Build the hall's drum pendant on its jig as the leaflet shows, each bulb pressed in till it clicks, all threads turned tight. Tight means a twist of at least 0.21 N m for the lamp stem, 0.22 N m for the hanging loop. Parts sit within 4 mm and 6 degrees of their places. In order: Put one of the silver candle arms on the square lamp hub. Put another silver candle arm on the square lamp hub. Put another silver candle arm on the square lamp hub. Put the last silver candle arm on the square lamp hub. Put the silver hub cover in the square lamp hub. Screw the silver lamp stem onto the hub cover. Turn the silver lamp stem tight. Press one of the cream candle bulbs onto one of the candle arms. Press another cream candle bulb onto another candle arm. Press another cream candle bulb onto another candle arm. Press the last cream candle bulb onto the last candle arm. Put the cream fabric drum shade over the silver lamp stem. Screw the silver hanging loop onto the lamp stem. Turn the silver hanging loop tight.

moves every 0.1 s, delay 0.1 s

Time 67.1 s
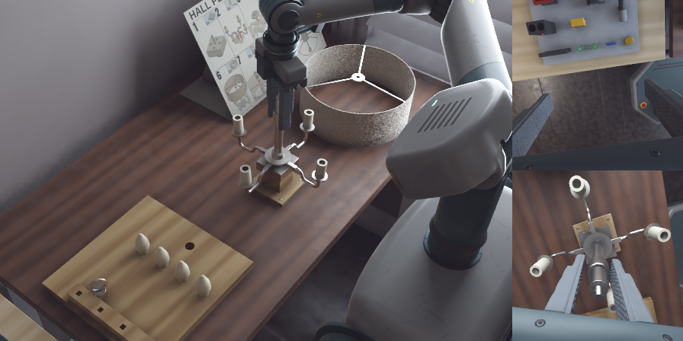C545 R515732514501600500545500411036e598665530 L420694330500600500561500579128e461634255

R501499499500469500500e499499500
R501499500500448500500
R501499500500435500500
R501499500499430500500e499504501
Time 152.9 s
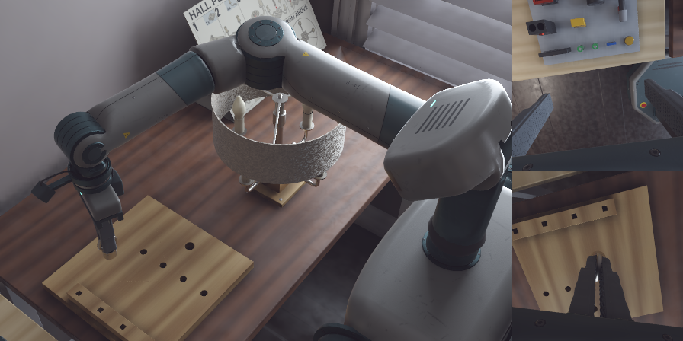C545 R437742445499600500446499584006e511666490 L420694330500600500561500579128e461633255

R544465539500483499500
R545465538500483499500
R545465539500483499500e542480534
R545466540500483499500
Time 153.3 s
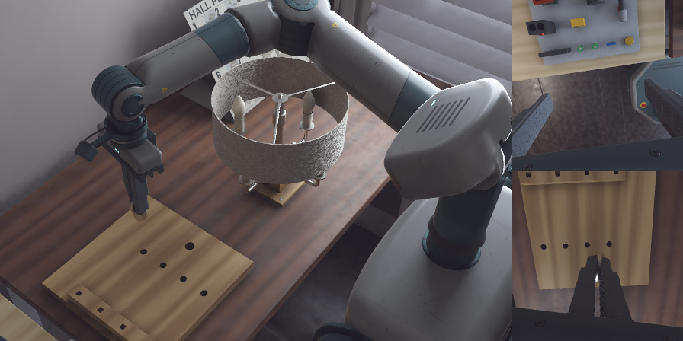C545 R452730458499600500431499572006e526659503 L420695329500600500561500579128e461634255

R544466540500483499500
R544466539500483499500
R544465539500483499500
R545465539500483499500
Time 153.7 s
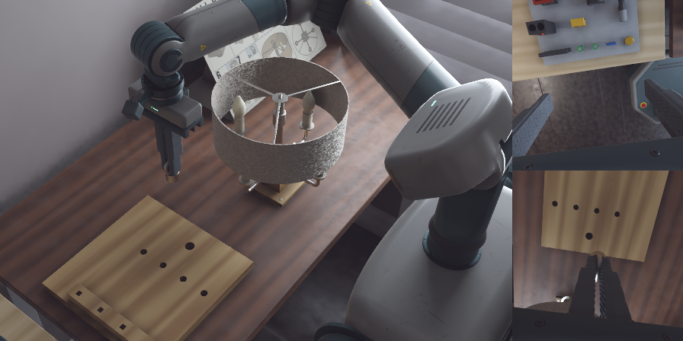C545 R467718472499600500418499557006e542653513 L420694330500600500561500579128e461634255

R545465540500483499500
R545466539500483499500
R545466539500483499500e546491516
R544465540500483499500e547491514
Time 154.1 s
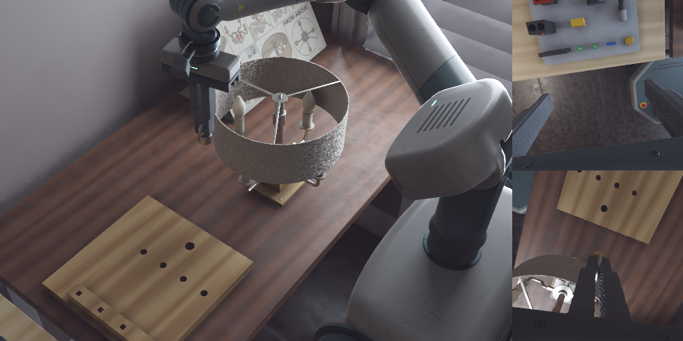C545 R482707485499600500408499539006e560651521 L420694330500600500561500579128e461634255

R544465539500483499500
R544465539500483499500
R545466539501483499500e546491507
R545466540501483500500e547485503
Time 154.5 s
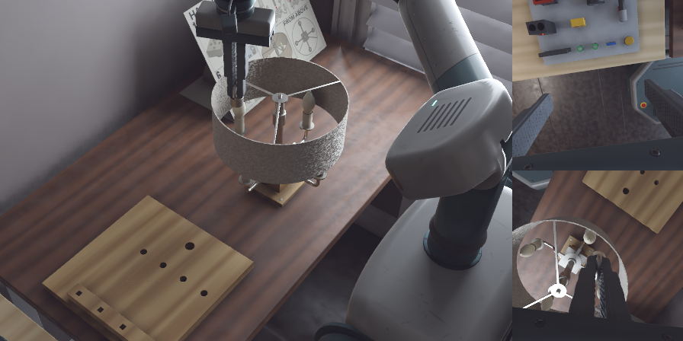C545 R497695498500600500402500519006e576648524 L420695330500600500561500579128e461634255

R544469539500483500500e548479499
R542483537500484500500e545491501
R537501533500486499500e538506505
R526525523501490499500e526519508
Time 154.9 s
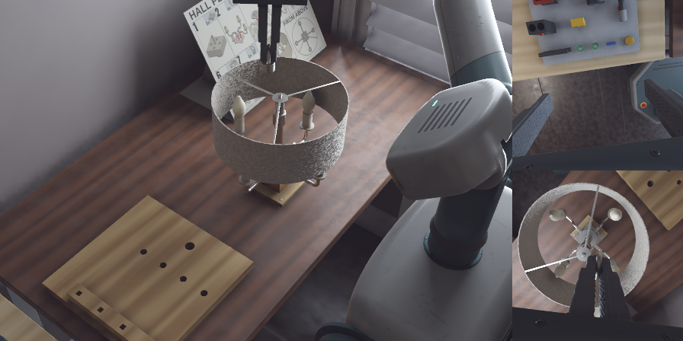C545 R512688511499600500400499500006e593645525 L420694329500600500561500579128e461634255

R514539512e516522508
R506542504e508521507
R502534500e504516505
R501520499
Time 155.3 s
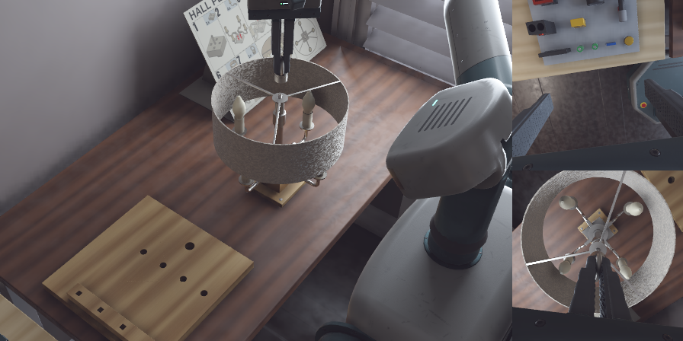C545 R515701514500600501400500495006e597652527 L420694330500600500561500579128e461634255

hold
hold
hold
hold
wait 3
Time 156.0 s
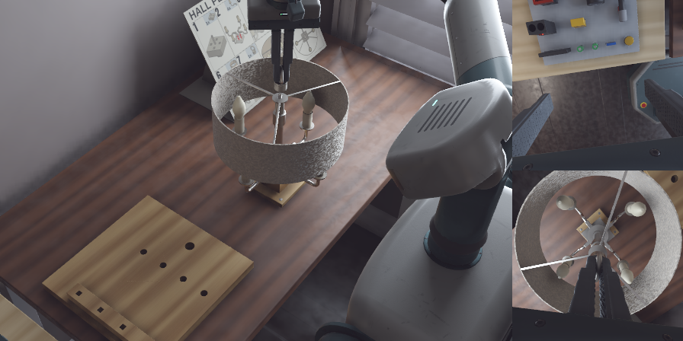C545 R515704514500600501400500495006e597653527 L420694330500600500561500579128e461634255

R501500499
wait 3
R501504500
R501509500
R502510500500504500500
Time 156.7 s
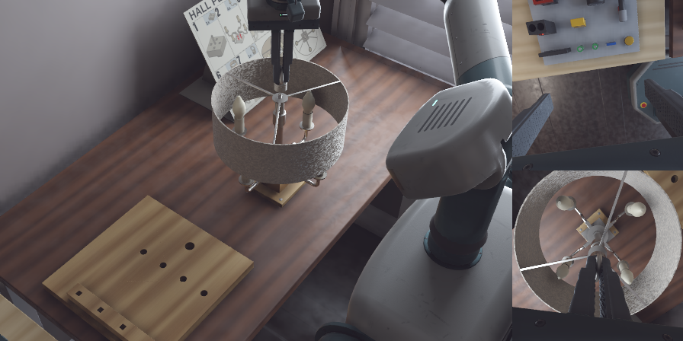C545 R515705514500600501400500495006e597654528 L420694330500600500561500579128e461634255

R501506500500507501500
R501502500500510501500
R501501499500511500500
R502501499500512500500
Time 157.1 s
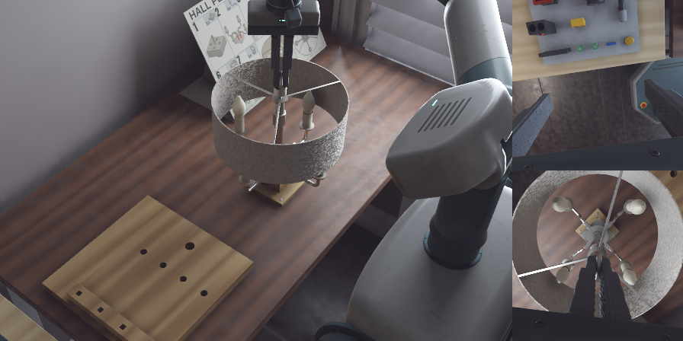C545 R515707514500600501400500504006e598654528 L420694330500600500561500579128e461634255

R501501499500512500500
R501501500500512500500
R501500500500511500500
R501501500
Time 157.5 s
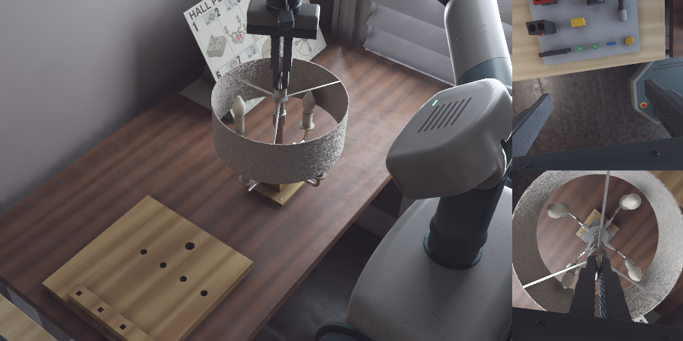C545 R515708514500600501402500518006e598654528 L420694330500600500561500579128e461634255

R501502500
hold
R501502499500504500500
R501501500500523500500e501496499
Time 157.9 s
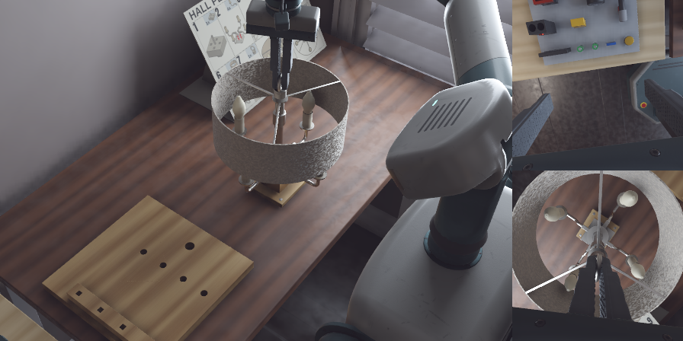C545 R515709514500600500403500522007e598655528 L420694330500600500561500579128e461634255

R501501500500545500500
R501501500500561500500
R501501500500567500500e502492498
R501501500500568500500
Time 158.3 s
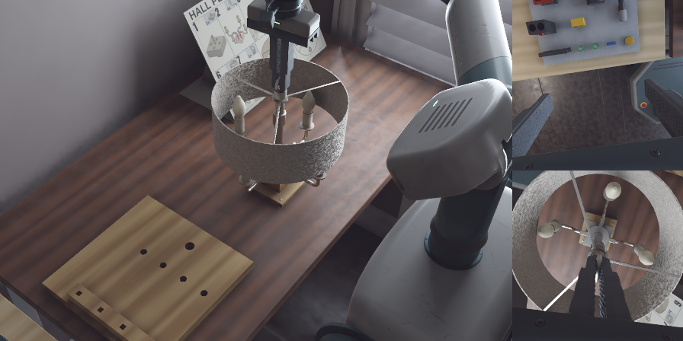C545 R515709514500600500427500568006e598653527 L420694330500600500561500579128e461634255

R501501500500569500500
R501501500500569500500e501491497
R501501500500569500500
R501501500500569500500
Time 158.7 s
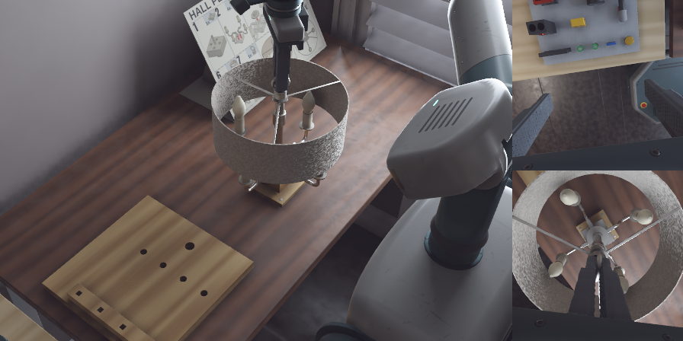C545 R515709514500600500500500600006e599649526 L420694330500600500561500579128e461634255

R501501500500569500500e500491497
R501501500500569500500
R501501500500568500500e501489496
R501501500500568500500
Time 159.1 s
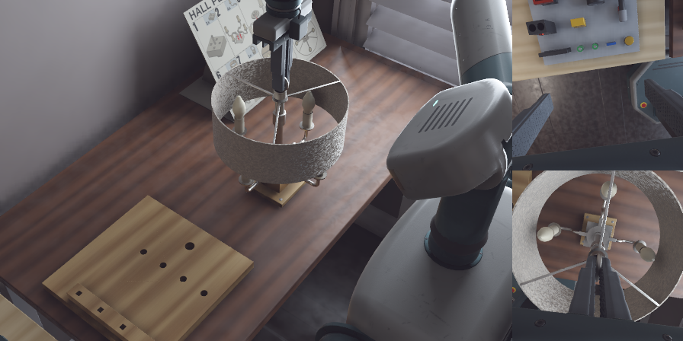C545 R515709514500600500574500568006e599646525 L420694330500600500561500579128e461634255

R501501500500569500500
R501501500500569500500e500489496
R501501500500569500500
R501501500500569500500
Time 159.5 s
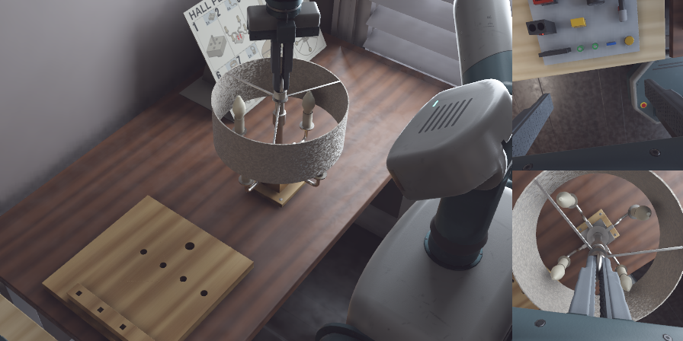C545 R515709514500600500600500492006e600642524 L420694330500600500561500579128e461634255

R501501500500569500500e499488495
R501501500500569500500
R501501500500565500500
R501501500500546500500
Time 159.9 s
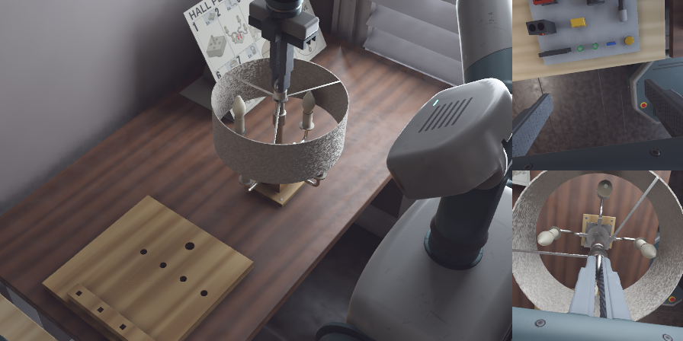C545 R515709514500600500562500421006e600638522 L420694330500600500561500579128e461634255

hold
hold
hold
hold
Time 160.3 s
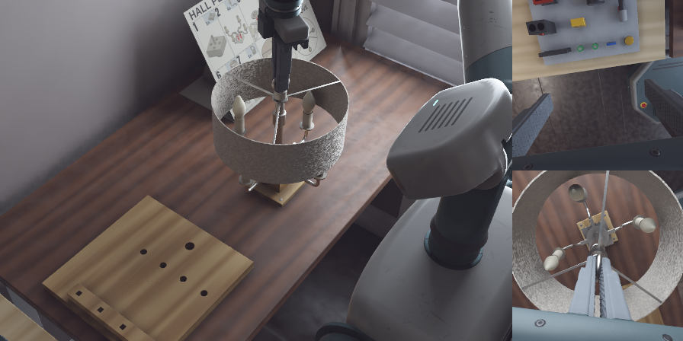C545 R515709514500600500536500407006e600637522 L420694330500600500561500579128e461634255

R501501500500500500540
R501501500500500500540
R501500500500500500527
hold
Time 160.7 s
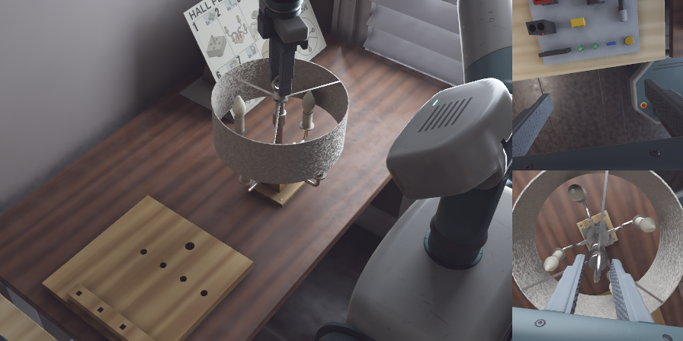C545 R515710514500600500535500406047e600638522 L420694330500600500561500579128e461634255

R502498499500496500500
R502499499500476500500e499502501
R501500500500453500500
R501500500500437500500
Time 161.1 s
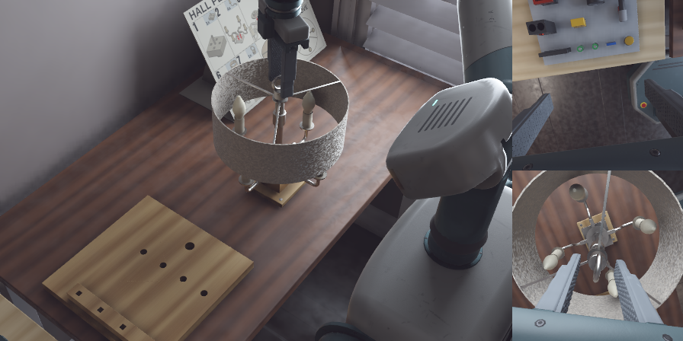C545 R515709514500600500549500413047e600638522 L420694330500600500561500579128e461634255

R501499500500431501500e499512505
R502499500500429500500
R501499500500429500500
R501500500500429500500e498512505
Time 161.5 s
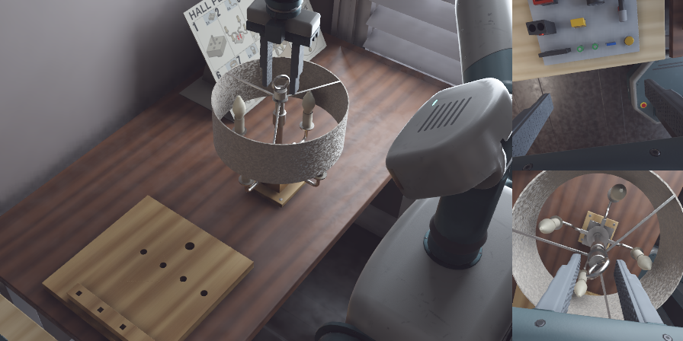C545 R515709514500600500597500476047e600643524 L420694330500600500561500579128e461634255

R501500500500429501500
R501500500500429501500
R502500499500429500500e498510504
R501499499500429500500
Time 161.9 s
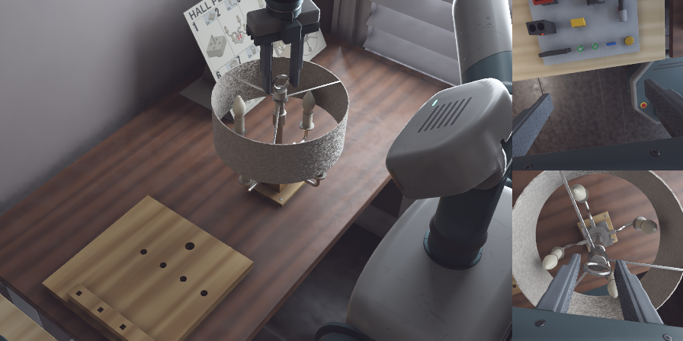C545 R515709514500600500582500557047e600647525 L420694330500600500561500579128e461634255

R501499500500429500500
R501499500500429500500e498509503
R501500500500429500500
R502499500500428500500
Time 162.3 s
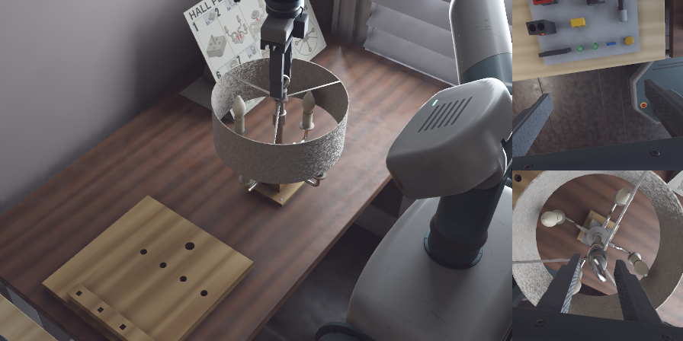C545 R515709514500600500511500599047e599650526 L420695330500600500561500579128e461634255

R501500499500428501500e498509503
R501500500500429501500
R501500500500429500500
R501499500500429500500e496507502
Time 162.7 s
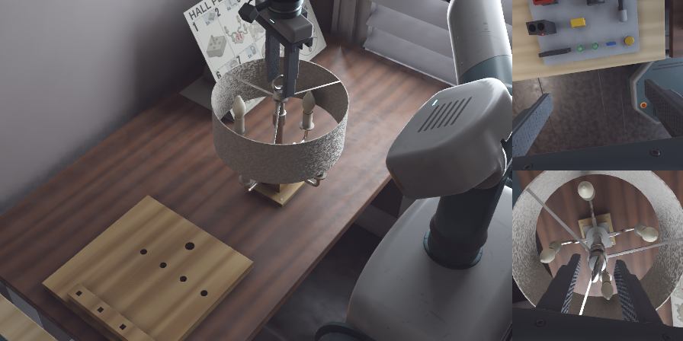C545 R515710514500600500432500573047e599653528 L420694330500600500561500579128e461634255

R501499499500429500500
R501499499500429500500
R502500499500429500500e497508502
R501500500500429500500
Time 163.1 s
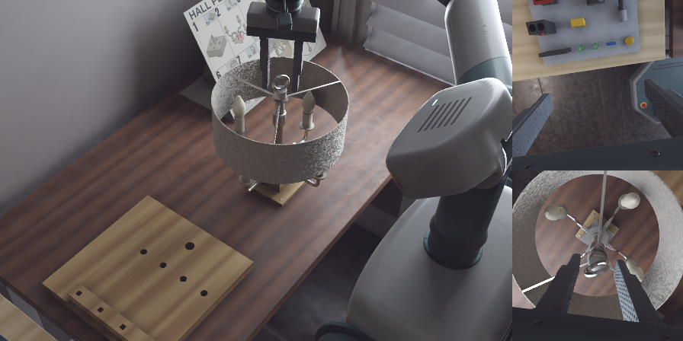C545 R515709514500600500400500497047e598656528 L420694330500600500561500579128e461634255

R501499500500429500500
R501499500501429500500e497507502
R501499500501429500500
R501500500500429500460
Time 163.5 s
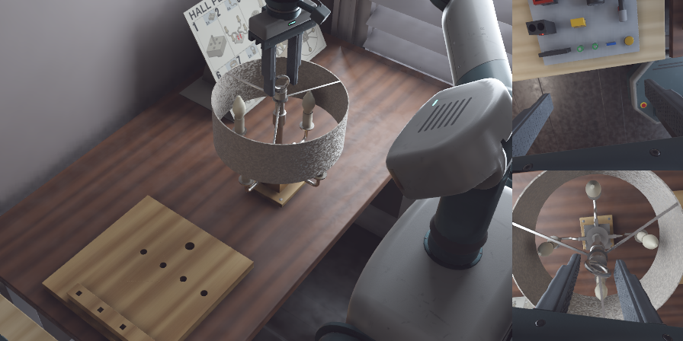C545 R515709514500600500437500422047e597659529 L420694330500600500561500579128e461634255

R501500499500446500460e498505501
R501500500500469500460
R501499500500488500487
R502499500500498500500
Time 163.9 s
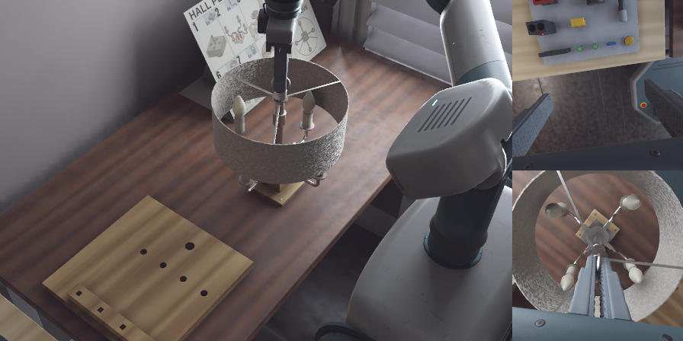C545 R515710514500600500490500401006e597660529 L420694330500600500561500579128e461634255

R502499500500516500500
R502499500500540500500
R502499500500559500500e500492498
R501499500500568500500
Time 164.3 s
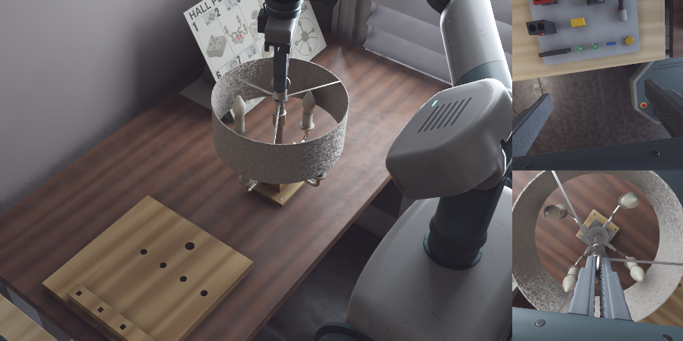C545 R515710514500600500465500406007e597659529 L420694330500600500561500579128e461634255

R501499499500571500500
R501499499500571500500
R501499500500571500500e501492498
R501499500500571500500
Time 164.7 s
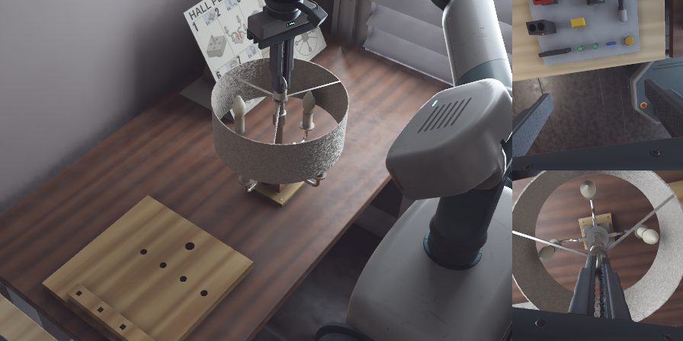C545 R515710514500600500407500464007e598657528 L420694330500600500561500579128e461634255

R502499500500572500500
R501499499500572500500e501491498
R501499500500571500500
R501499499500571500500
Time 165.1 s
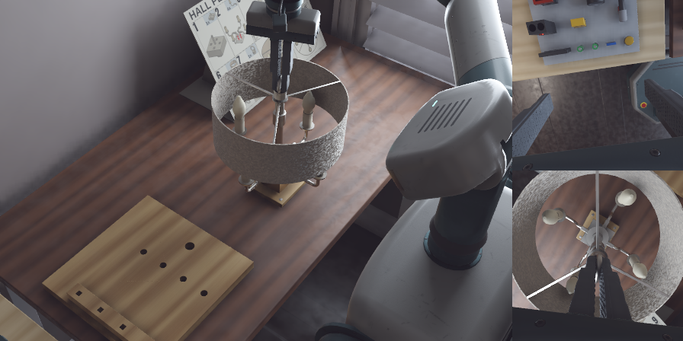C545 R515710514500600500412500547007e598653528 L420694330500600500561500579128e461634255

R501499500500571500500e501491497
R501499500500571500500
R501499500500571500500
R501499500500572500500e500490497
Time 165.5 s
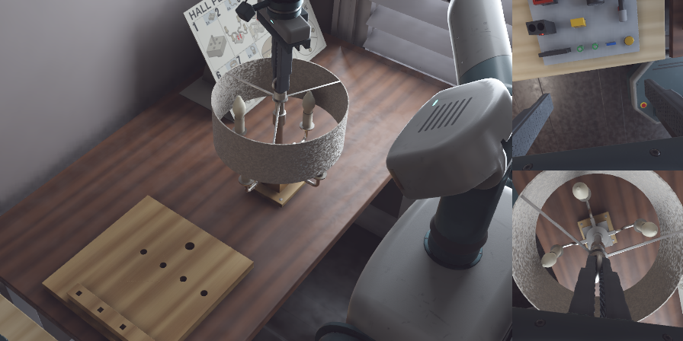C545 R515710514500600500477500597007e599651527 L420694330500600500561500579128e461634255

R501499500500572500500
R501499500500572500500
R501499500500571500500e500489496
R501499500500571500500
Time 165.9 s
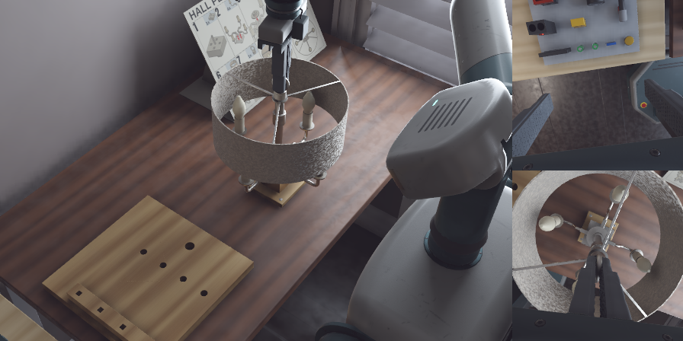C545 R515710514500600500559500581007e599647526 L420694330500600500561500579128e461634255

R501499500500571500500
R501499500500571500500e500489496
R501499500500571500500
R501499500500571500500
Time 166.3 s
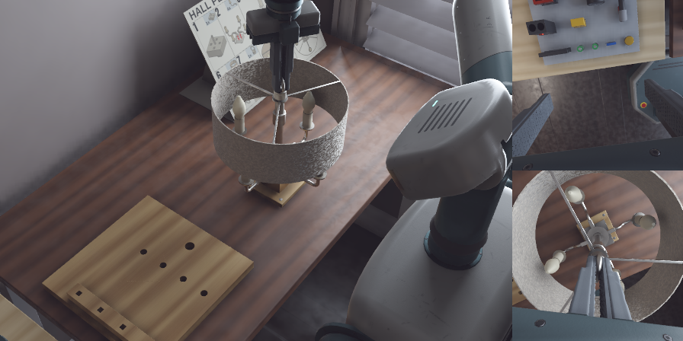C545 R515710514500600500600500509007e600643524 L420694330500600500561500579128e461634255

R501499499500572500500e499487495
R501499500500572500500
R502499500500571500500
R502499500500560500500
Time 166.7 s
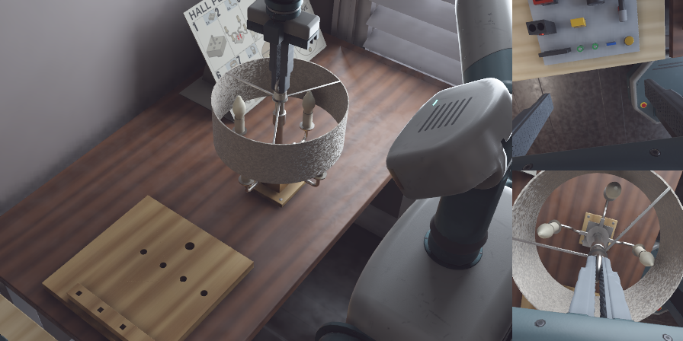C545 R515710514500600500572500431007e600639522 L420694330500600500561500579128e461634255

R502499500500538500500
Re498494497
R501499500500505500500
hold
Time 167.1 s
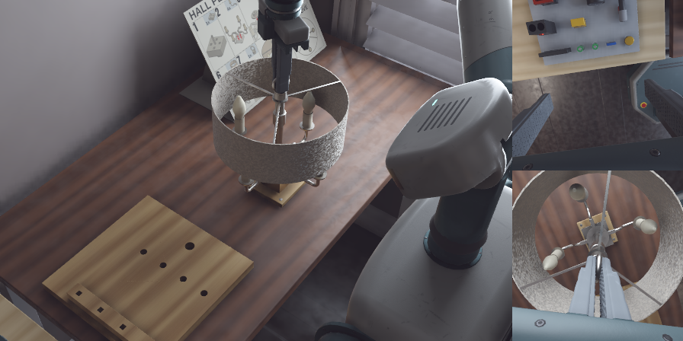C545 R515710514500600500536500407007e600637522 L420695330500600500561500579128e461634255

hold
R501499500500500500540
R502499500500500500540
R502499500500500500537
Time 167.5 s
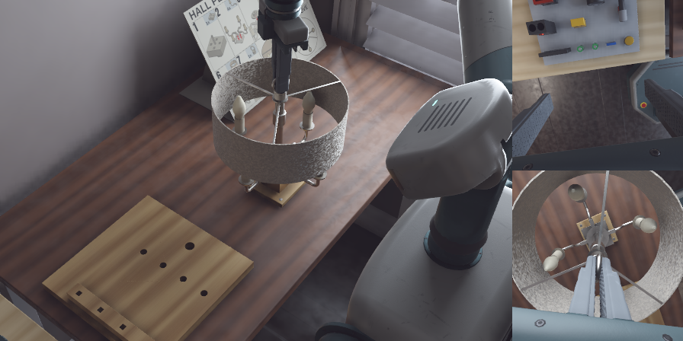C545 R515710514500600500536500407027e600637521 L420694330500600500561500579128e461634255

hold
R501499499500497500500
R501499499500479500500
R501500500500456500500
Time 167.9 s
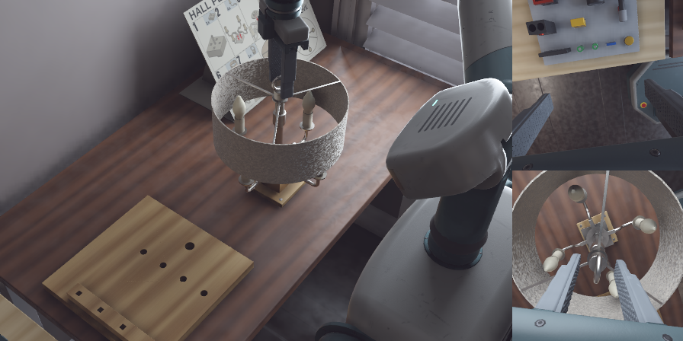C545 R515710514500600500538500408047e600638522 L420694330500600500561500579128e461634255

R501500500500439500500
R501500500500431500500e498512505
R501499500500429500500
R501499500500429500500
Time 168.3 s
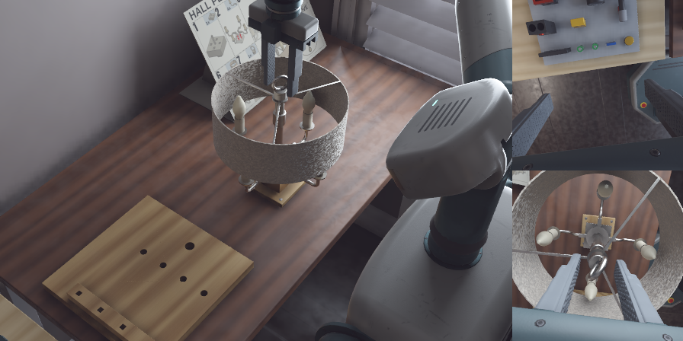C545 R515710514500600500589500454047e600642523 L420694330500600500561500579128e461634255

R501499500500429501500e499512505
R501500499500429501500
R502499499500429500500
R502500499500429500500e497509503
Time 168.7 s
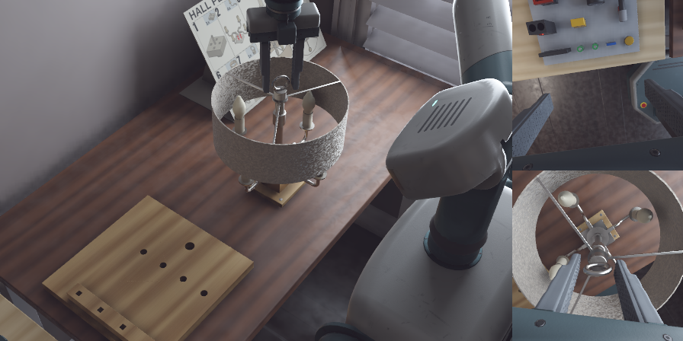C545 R515710514500600500593500537047e600646525 L420694330500600500561500579128e461634255

R501499500500429500500
R501499500500429500500
R501499500500429500500e497508503
R501500500500429500500
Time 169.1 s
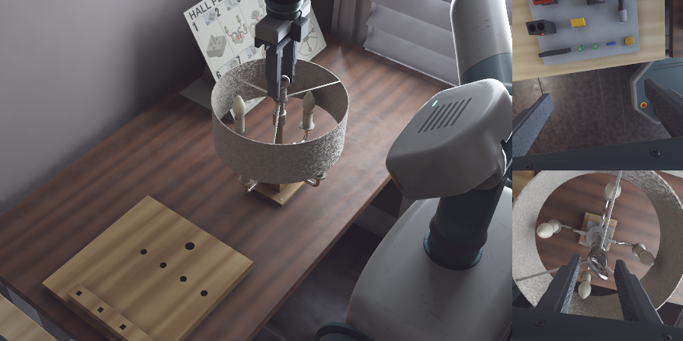C545 R515710514500600500533500594047e599649526 L420694330500600500561500579128e461634255

R501500500500429500500
R501500500500429500500e498510503
R501499500500429500500
R501499500500429500500
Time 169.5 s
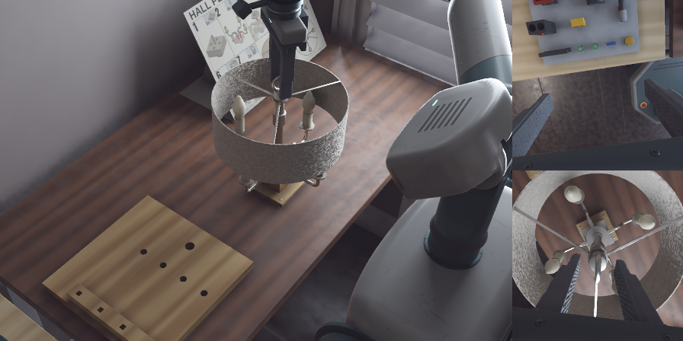C545 R515710514500600500451500587047e599652527 L420695330500600500561500579128e461634255

R501499499500428500500e497509503
R501499499500428500500
R501499499500429500500e497506502
R502500500500429500500
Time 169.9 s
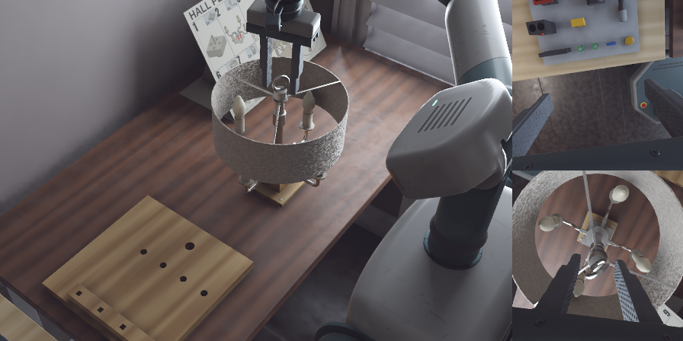C545 R515710514500600500402500520047e598656528 L420694330500600500561500579128e461634255

R501500500500429500500
R501500500500429500500e498508502
R501500500500429500500
R501499500500429500500e497505501
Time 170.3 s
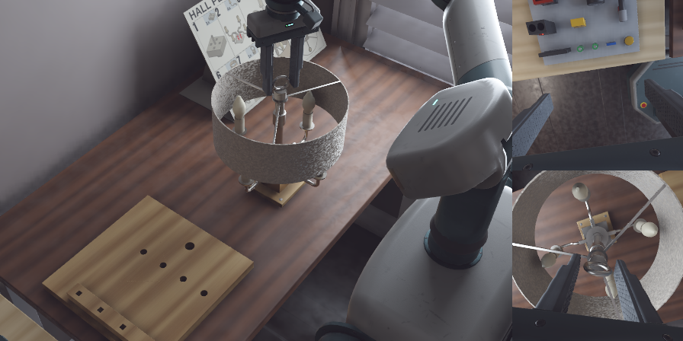C545 R515710514500600500421500439047e598658529 L420694330500600500561500579128e461634255

R501499499500429500460
R501499499501444500460
R501499499501466500460
hold
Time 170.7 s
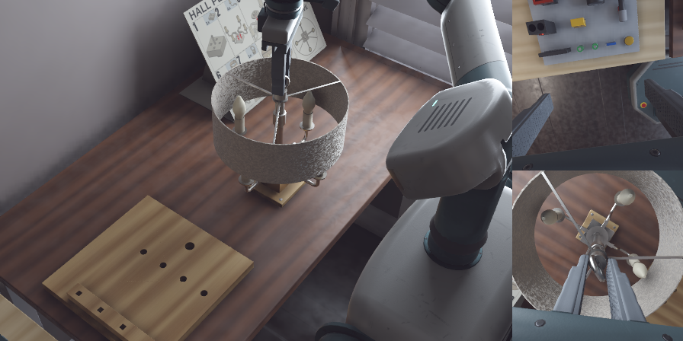C545 R515710514500600500485500401006e597660529 L420694330500600500561500579128e461634255

R501499500500497500500
R501499500500515500500
R501499500500538500500e500494499
R501499500500558500500
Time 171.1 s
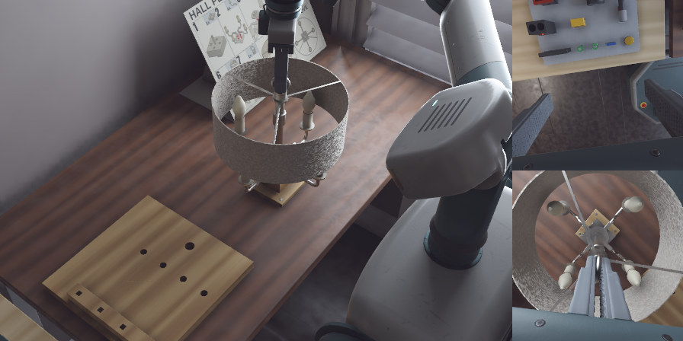C545 R515710514500600500482500402007e597660529 L420694330500600500561500579128e461634255

R501499500500567500500
R501499500500570500500e501492498
R501499500500571500500
R501499500500572500500
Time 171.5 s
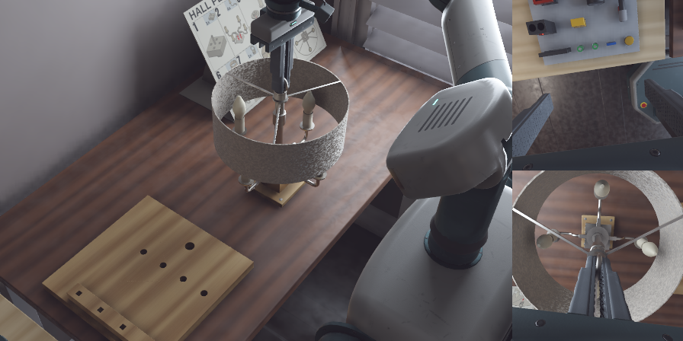C545 R515710514500600500418500443007e598657529 L420695330500600500561500579128e461634255

R501499500500572500500e501491498
R501499500500571500500
R501499500500571500500
R502499500500571500500e501493498
